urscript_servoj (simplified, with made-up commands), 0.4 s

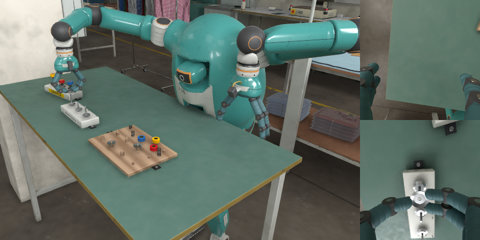R joints 99 86 -75 103 100 -85 -132, 486 -339 86, 0 0 -100, -99 14 0, 18, tips 0 -20 129, 12 15 131, -12 15 131. L joints 86 110 -56 128 -70 87 -48, 352 361 139, 0 0 -100, 0 -100 0, 126, tips 0 75 145, 12 -74 147, -12 -74 147. Torso joints 429. Camera 1068 763 531, -67 -60 -43, -67 74 2
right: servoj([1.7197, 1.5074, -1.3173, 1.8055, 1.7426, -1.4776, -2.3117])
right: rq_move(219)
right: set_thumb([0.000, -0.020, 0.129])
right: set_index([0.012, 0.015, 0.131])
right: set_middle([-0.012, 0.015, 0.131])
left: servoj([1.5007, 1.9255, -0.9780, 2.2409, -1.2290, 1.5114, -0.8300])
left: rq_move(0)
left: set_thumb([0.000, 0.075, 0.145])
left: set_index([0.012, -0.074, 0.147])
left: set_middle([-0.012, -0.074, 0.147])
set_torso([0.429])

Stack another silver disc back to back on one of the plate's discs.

right: servoj([1.7072, 1.5006, -1.3207, 1.8060, 1.7323, -1.4635, -2.3079])
right: rq_move(249)
right: set_thumb([0.000, -0.018, 0.128])
right: set_index([0.012, 0.014, 0.130])
right: set_middle([-0.012, 0.014, 0.130])
